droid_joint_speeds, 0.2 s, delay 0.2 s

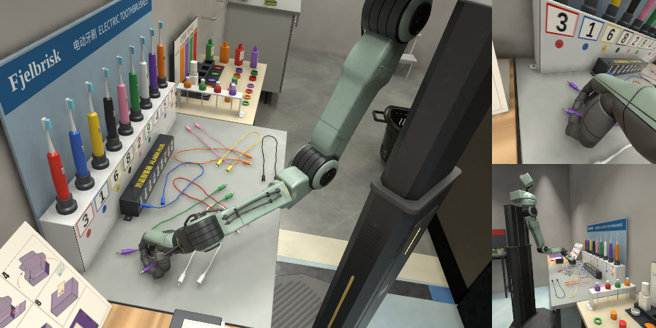R joints -85 13 72 -39 -71 104, 249 547 5, 2 31 -95, 100 -7 0, 0, tips 22 41 128, 25 67 131, 8 54 76, -14 52 67. Torso joints 754. Base. Camera -314 815 844, 55 -58 -60, -66 -75 11

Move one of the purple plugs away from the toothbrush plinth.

[0.00, 0.00, 0.00, 0.00, 0.00, 0.00, 1.00, 0.000, 0.000, 0.000, -0.002, 0.005, 0.003, 0.000, 0.000, 0.000, 0.000, 0.000, 0.000, 0.000, 0.000, 0.000, 0.00]
